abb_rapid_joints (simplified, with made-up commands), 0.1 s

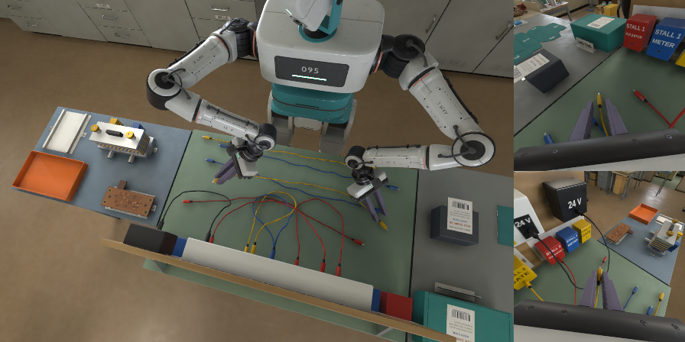R joints 108 25 -119 120 72 -103 -29, 443 -239 198, 38 -60 -71, -84 -54 0, 13. L joints 84 44 -129 126 32 -96 -33, 408 327 50, 47 53 -71, 75 -67 -1, 28. Torso joints 388. Base. Camera 697 63 1096, -32 -19 -93, -25 96 -11
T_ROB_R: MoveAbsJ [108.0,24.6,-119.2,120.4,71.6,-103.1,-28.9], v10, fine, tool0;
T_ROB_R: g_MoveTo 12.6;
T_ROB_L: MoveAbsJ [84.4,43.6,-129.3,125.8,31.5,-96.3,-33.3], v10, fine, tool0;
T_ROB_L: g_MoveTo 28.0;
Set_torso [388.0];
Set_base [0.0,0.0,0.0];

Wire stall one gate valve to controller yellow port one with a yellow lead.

T_ROB_R: g_MoveTo 0.0;
T_ROB_L: MoveAbsJ [84.1,44.1,-129.7,124.5,30.8,-94.8,-33.9], v60, fine, tool0;
